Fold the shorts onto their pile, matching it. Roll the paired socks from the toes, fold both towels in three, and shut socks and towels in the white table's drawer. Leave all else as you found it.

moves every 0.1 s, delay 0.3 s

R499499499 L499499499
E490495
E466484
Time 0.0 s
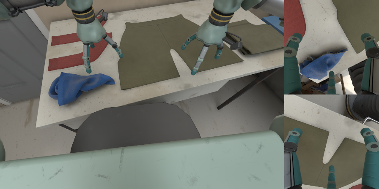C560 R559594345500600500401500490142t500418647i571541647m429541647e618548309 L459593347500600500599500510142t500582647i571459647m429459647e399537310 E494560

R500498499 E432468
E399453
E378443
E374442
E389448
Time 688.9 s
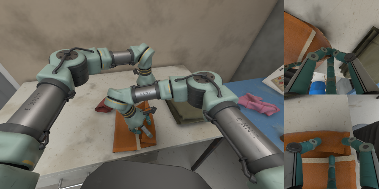C542 R506632331546589502459523412056t500464646i531518647m469518647e546561320 L509617375509600501538496592000t500504647i507497648m491491649e448549332 E506542

R501502499
hold
hold
hold
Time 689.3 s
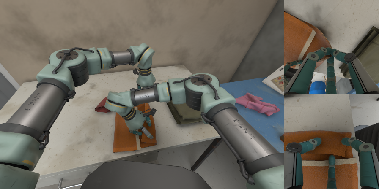C542 R507635331547588502460524412056t500464646i531518647m469518647e546563320 L509617375509600501538496592000t500504647i507497648m491491649e448549332 E506542

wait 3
Rt500504501i495497500m505497500
hold
R502499499t500505500i495497500m505497500
Rt500506500i495497500m505497500
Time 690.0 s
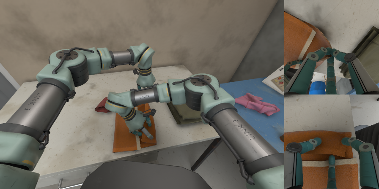C542 R507635331547588502460524412054t500464647i530518647m470518647e546563320 L509617375509600501538496592000t500504647i507497648m491491649e448549332 E506542

Rt500506500i495497500m505497500
Rt500506500i495497500m505497500
Rt500506500i495497500m505497500
Rt500506500i495497500m505497500
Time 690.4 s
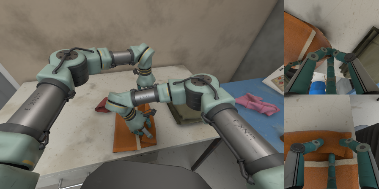C542 R507635331547588502460524412039t500472647i524514647m476514647e546563320 L509617375509600501538496592000t500504647i507497648m491491649e448549332 E506542

Rt500506500i495497500m505497500
Rt500506500i495497500m505497500
Rt500506500i495497500m505497500
Rt500506500i495497500m505497500
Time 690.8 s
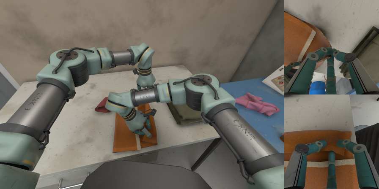C542 R507635331547588502460524412026t500479647i518511647m482511647e546563320 L509617375509600501538496592000t500504647i507497648m491491649e448549332 E506542

Rt500506499i495497499m505497499
Rt500506499i495497499m505497499
Rt500505500i495497500m505497500
Rt500504500i496497500m504497500
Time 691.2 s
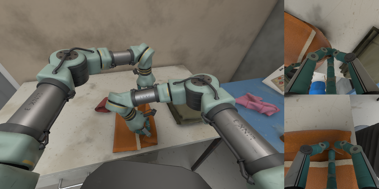C542 R507635331547588502460524412012t500487647i512507647m488508647e546563320 L509617375509600501538496592000t500504647i507497648m491491649e448549332 E506542

Rt500504500i496497500m504497500
Rt500505500i495497500m505497500
Rt500505500i495497500m505497500
Rt500506499i494496499m506496499
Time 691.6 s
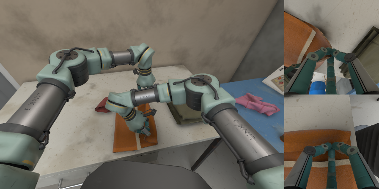C542 R507635331547588502460524412001t500492647i507504647m492505647e546563320 L509617375509600501538496592000t500504647i507497648m491491649e448549332 E506542

R501499499t500505499i496497498m504497498
R502499499t500514492i482489488m517490488
Rt500524484i470483475m529483476
R502499499t500531478i463479465m536479466
R502499499t500529479
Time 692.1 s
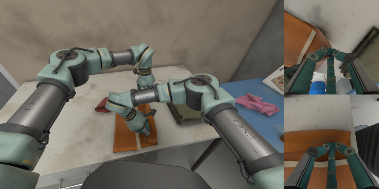C542 R507635331547588502460524412000t500494648i506504649m494504648e546563320 L509617375509600501538496592000t500504647i507497648m491491649e448549332 E506542

Ri465479466
hold
hold
hold
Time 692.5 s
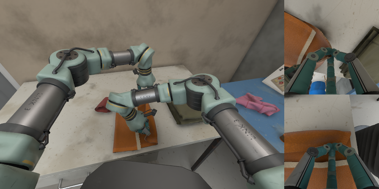C542 R508635331547588502460524412000t500495647i505504648m495504648e546563320 L509617375509600501538496592000t500504647i507497648m491491649e448549332 E506542

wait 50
R500496498500500501500 L498498498
R499493497500499502500 L496498498500500499500
R497488496500499504500 L493498498
R496485495500498505500 L491497497
R496483495500498506500e510497501 L490497497500500499500
R497483495500498506500 L490497497
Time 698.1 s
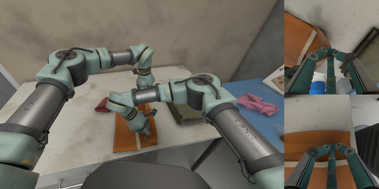C542 R507635331546589502460523411000t500495647i505504648m495504648e547563320 L508617375509600501538496592000t500504647i507497648m491491649e447549332 E506542

R497484496499498505500 L492497497
R497487496499499504500 L493498498
hold
hold
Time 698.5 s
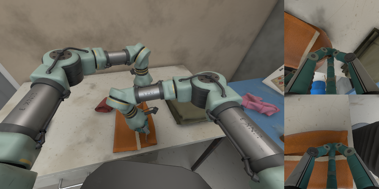C542 R506630330540592503460520411000t500495647i505504648m495504648e550561320 L505617375510599501538496592000t500504647i507497648m491491649e443549332 E506542

R500497498500500501500t500505497i493495495m507495495 L499498498
Rt500503497i494496496m506496496
Ri494497496m506497496
R501499499t500507496i490495494m509495494
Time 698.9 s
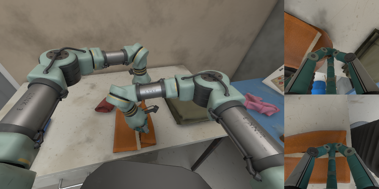C542 R505628329538592503460519410000t500495647i505504648m495504648e551560320 L504617375510599501538496592000t500504647i507497648m491491649e442549332 E506542

Rt500505497i494497496m506497496
hold
Rt500504498
Rt500504498m506497497
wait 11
Rm505497497
hold
hold
Ri495497497
hold
hold
hold
hold
hold
hold
hold
Rt500503498
hold
hold
Rt500504498
hold
hold
hold
hold
hold
hold
hold
hold
hold
R499496500502501499500t500501499i497499498m503499498 L501498499
R497493501504501498500t500487501i510507501m490506501 L501498499499500500500
R495490502506502497500t500472501i525515501m474515501 L501497499
R494489503507503496500t500471500i530518500m470518500 L501497499499500499500
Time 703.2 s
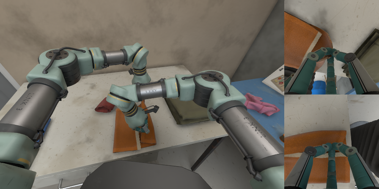C542 R505628329538593503460519410000t500493647i506504648m493504647e551560320 L503616375510599500538496592000t500504647i507497648m491491648e441549332 E506542

R493489504508504495500t500476499i523513499m477513499 L501496499499500499500
R492489505509505494500i512506498 L502496499498500499500
R492489506509505494500t500495499i504502499m496502499 L501496499498500500500
R492490506509504494500 L502496500498501500500
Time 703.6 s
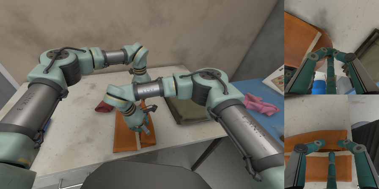C542 R504626330540591506459524412045t500469648i526516649m474516648e549558320 L504616375510599500538496592000t500504647i507497648m491491648e442549332 E506542

R494492505508504495500 L501495500498500500500
R496494505508503495500 L502495500497500500500
R497499505507503496500t500501501i500499500m501499500e486495497
R499503505507503497500e486496497 L502496499498500500500
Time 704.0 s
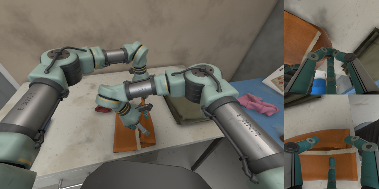C542 R501622333547587513457536417070t500457646i537522647m463522647e541553319 L504615375511599497539498592000t500504647i507497648m491491649e443549332 E506542

R500509505506503497500 L502496499498500500500
R500514505506503498500 L502496499498500500500t500471479
R500518504505503498500i499500500 L502495499498500500500
R500520503505502498500
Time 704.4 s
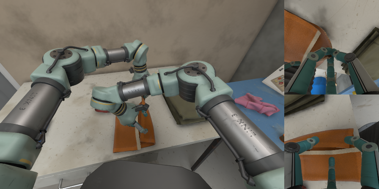C542 R500622335551584518456544422068t500458647i537521647m463521647e536552318 L504614375511599495538501592000t500504647i507497648m491491649e445548332 E506542

R501518502 L501497499498501500500
R501515502504501499500
hold
hold
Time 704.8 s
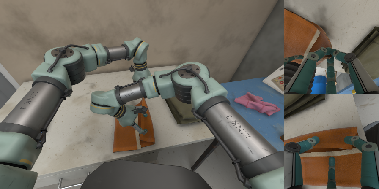C542 R500626336554582520455548425068t500458647i537521647m464521647e534554318 L505613375511599493538502592000t500504647i507498648m491491649e446547332 E506542

hold
hold
hold
R501499499
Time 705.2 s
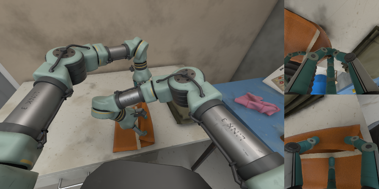C542 R500630337555581523454551427068t500458647i536521647m464521647e533557318 L505612376511599491539504592000t500504647i507498648m491491649e447547332 E506542

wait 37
R504499500
R507499500
R511500501
R514500502
R516500503
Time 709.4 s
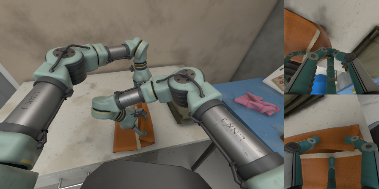C542 R501630337555581523454551427068t500458647i536521647m464521647e534557318 L505612376511599491539504592000t500504647i507498648m491491648e447547332 E506542

R516500503
R516500502
R516500501
R515500501
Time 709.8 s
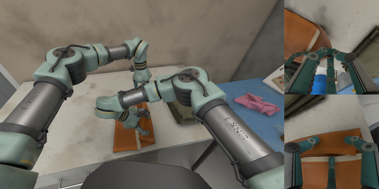C542 R504631338555581523454551427068t500458647i536521647m464521647e536557319 L505612376511599491539504592000t500504647i507498648m491491648e447547332 E506542

R515500500
R513499499
R510499498
R507498496
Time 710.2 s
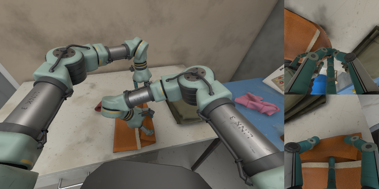C542 R509631339555581523454551427068t500458647i536521647m464521647e542556320 L505612376511599491539504592000t500504647i507498648m491491648e447547332 E506542

R504498494
R502497491e501496500
R500496488e500495500
R500495486e497493499
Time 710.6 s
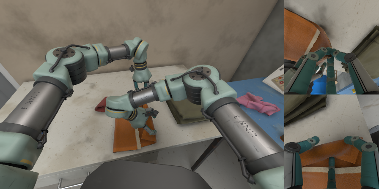C542 R512631339555581523454551427068t500458647i536521647m464521647e544556320 L505612376511599491539504592000t500504647i507498648m491491648e447547332 E506542

R499495486e498495500
R499495486 L500499498
R499493486
R498494486
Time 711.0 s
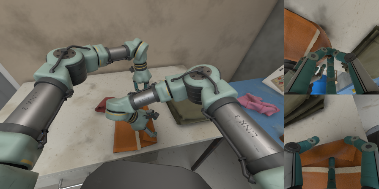C542 R512631335555581523454551427068t500458647i536521647m464521647e544555320 L505613376511599491539504592000t500504647i507498648m491491648e447549332 E506542

R498495486
R498494489
R498495490
hold
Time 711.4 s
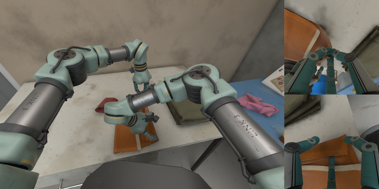C542 R511631331555581523454551427068t500458647i536521647m464521647e543555320 L505614375511599491539504592000t500504647i507498648m491491648e447549332 E506542

hold
hold
hold
hold
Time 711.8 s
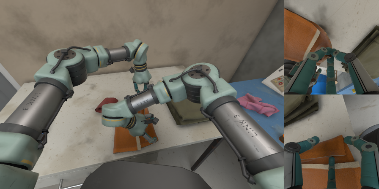C542 R510630329555581523454551427068t500458647i536521647m464521647e542554320 L505614375511599491539504592000t500504647i507498648m491491648e447549332 E506542

hold
hold
hold
hold
hold
hold
hold
Lm536525467
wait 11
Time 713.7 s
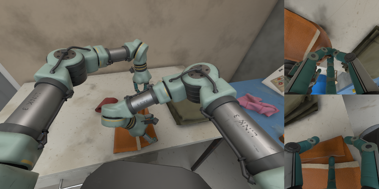C542 R510630329555581523454551427068t500458647i536521647m464521647e542554320 L505614375511599491539504592000t500504647i507498648m492491649e447549332 E506542

hold
hold
hold
hold
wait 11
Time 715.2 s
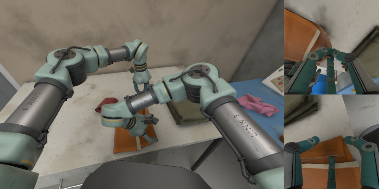C542 R510630329555581523454551427068t500458647i536521647m464521647e542554320 L505614375511599491539504592000t500504647i507498648m492491649e447549332 E506542

hold
hold
hold
hold
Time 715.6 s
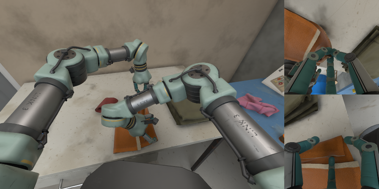C542 R510630329555581523454551427068t500458647i536521647m464521647e542554320 L505614375511599491539504592000t500504647i507498648m492491649e447549332 E506542

R499500499
R498502500
R496504500
R496505501
R496506501
R497506501
R499506500
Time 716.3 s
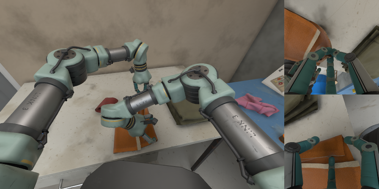C542 R509631329555581523454551427068t500458647i536521647m464521647e541555319 L505614376511599491539504592000t500504647i508498648m492491649e447549332 E506542

R501506500
R503506500
R503505501
R503503500
